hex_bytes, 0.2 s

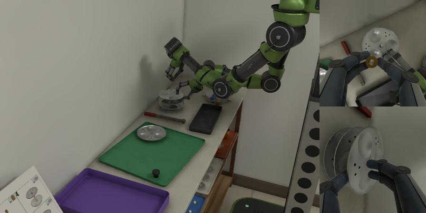R 119 859 1903, -87 46 16, -46 -89 1, 19, tips 0 -39 146, 12 -3 139, -12 -3 139. L 87 745 1856, -22 93 30, 80 0 60, 11, tips 0 15 145, 12 -14 147, -12 -13 146. Base. Camera 964, 1 45 89, 100 -2 0

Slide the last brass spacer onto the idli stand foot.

8057B7771800800800D93800800800800800800800800800800800800800800800FFF800800800800800800800800800800800800
